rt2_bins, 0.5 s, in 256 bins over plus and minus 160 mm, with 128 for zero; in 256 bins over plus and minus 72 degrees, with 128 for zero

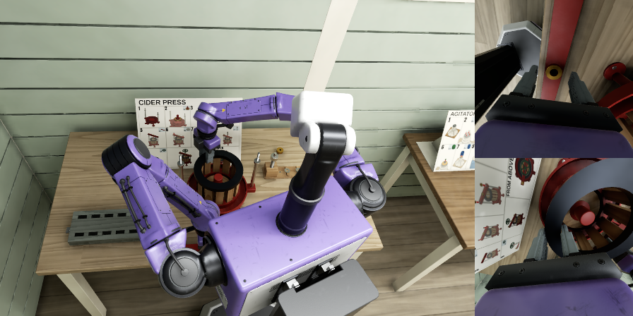R 542 -12 192, 0 0 -100, -97 -26 0, 29. L 277 102 52, 0 0 -100, 95 -32 0, 62. Base. Camera -198 320 1198, 53 -34 -78, -43 -90 9

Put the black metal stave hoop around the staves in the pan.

0 128 128 128 128 128 128 203 128 127 102 128 128 128 87 128 128 128
